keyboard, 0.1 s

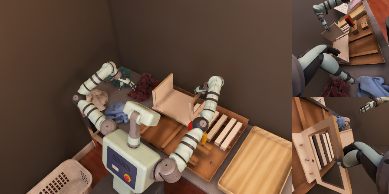R 270 1097 1135, 16 92 35, -95 5 31, 10, tips 15 34 104, 16 59 107, 3 54 106. L -228 1050 1188, 0 100 -1, -99 0 10, 81, tips 13 11 103, 18 -89 104, 4 -90 105. Base. Camera 1373, -6 69 72, 100 9 0

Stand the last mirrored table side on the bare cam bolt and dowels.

R> d1 s1 x10 L> d1 s1
